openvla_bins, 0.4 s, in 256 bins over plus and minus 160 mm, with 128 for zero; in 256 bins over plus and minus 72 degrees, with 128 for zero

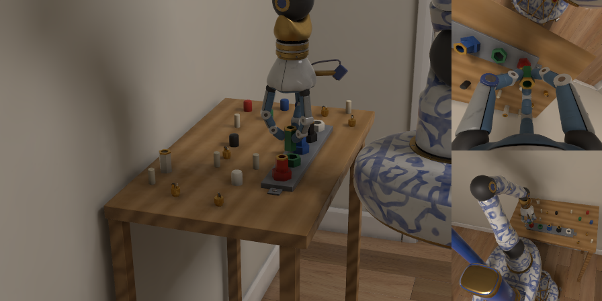R 123 -34 1420, 2 92 38, -45 35 -82, 16, tips 0 -15 146, 14 8 146, -15 9 146. Base. Camera 625, -3 -92 -38

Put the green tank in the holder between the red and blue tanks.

134 128 181 128 118 124 2 128 128 128 128 128 128 128 128 128 128 128 128
